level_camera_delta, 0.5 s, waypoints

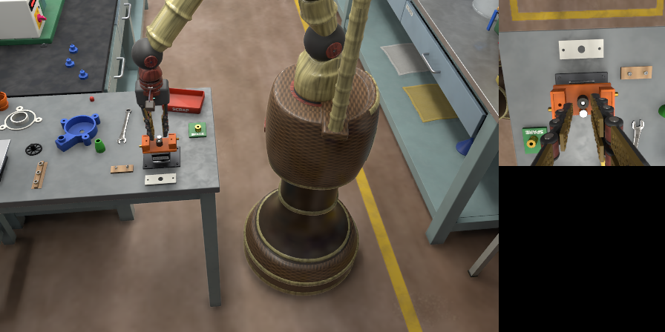R -260 1000 1051, -2 100 -1, -99 -2 -11, 27. Base. Camera 1974, 1 74 67, 100 -2 0

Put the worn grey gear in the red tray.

R497537502501500501500
